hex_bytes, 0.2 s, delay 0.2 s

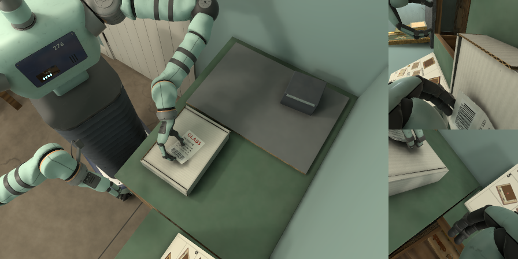R -306 838 210, 0 100 0, 90 0 -43, 47, tips 13 10 104, 18 69 105, 4 69 105. L -100 850 336, 51 77 -37, 54 4 84, 45, tips 13 -10 104, 18 -67 105, 4 -67 105. Base. Camera 925, -5 90 43, 100 5 0

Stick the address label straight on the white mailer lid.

8037FD7FE8008008006B18008008008008008008008008007D27F57C28008008006E58008008008027F47FF7FF7E480D800800800
